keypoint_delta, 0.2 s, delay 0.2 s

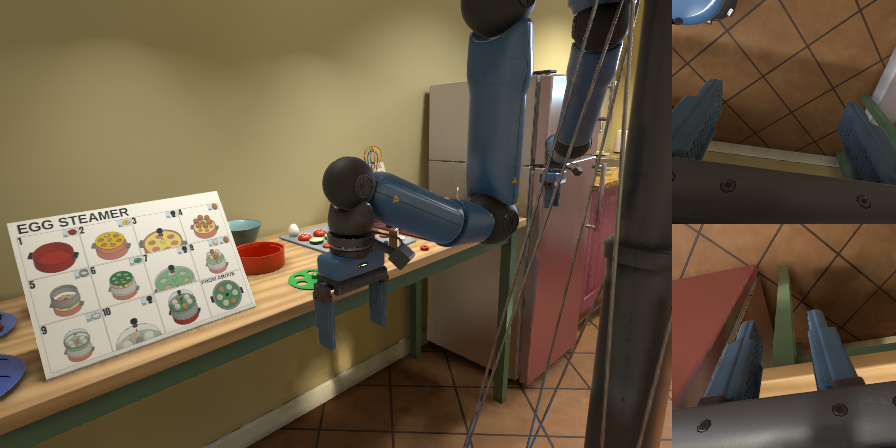R 793 359 1540, 0 100 0, -77 0 -64, 39. L 13 316 586, -1 100 0, -77 -1 -64, 94. Base. Camera 446, -1 25 97, 100 5 0

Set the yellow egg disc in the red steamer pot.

R499500500501500501501500501 L499500500500500501500500501 B562515499
